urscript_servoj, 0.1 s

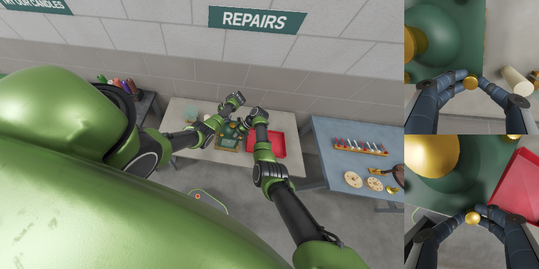R joints -24 37 48 31 -101 64, 588 53 199, 7 -5 -100, 78 -62 8, 14, tips 0 -17 144, 12 13 145, -12 15 145. L joints -5 35 52 -33 -100 -68, 652 216 199, 3 -8 -100, -30 95 -8, 14, tips 0 17 144, 12 -15 145, -12 -15 146. Torso joints 831. Base. Camera 90 38 1018, 40 26 -88, 54 -84 0
servoj([-0.4134, 0.6477, 0.8353, 0.5487, -1.7596, 1.1127]) # right
rq_move(227) # right
set_thumb([0.000, -0.017, 0.144]) # right
set_index([0.012, 0.013, 0.145]) # right
set_middle([-0.012, 0.015, 0.145]) # right
servoj([-0.0959, 0.6101, 0.9020, -0.5715, -1.7436, -1.1942]) # left
rq_move(226) # left
set_thumb([0.000, 0.017, 0.144]) # left
set_index([0.012, -0.015, 0.145]) # left
set_middle([-0.012, -0.015, 0.146]) # left
set_torso([0.831])
set_base([0.000, 0.000, 0.0000])

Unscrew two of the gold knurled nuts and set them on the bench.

servoj([-0.4507, 0.7944, 0.5672, 0.2657, -1.9287, 0.4454]) # right
rq_move(254) # right
set_thumb([0.000, -0.002, 0.138]) # right
set_index([0.012, 0.005, 0.142]) # right
set_middle([-0.012, 0.006, 0.142]) # right
servoj([-0.0577, 0.7516, 0.6485, -0.3108, -1.9428, -0.5353]) # left
rq_move(255) # left
set_thumb([0.000, 0.002, 0.139]) # left
set_index([0.012, -0.006, 0.142]) # left
set_middle([-0.012, -0.005, 0.142]) # left
set_base([0.000, 0.000, -0.0004])
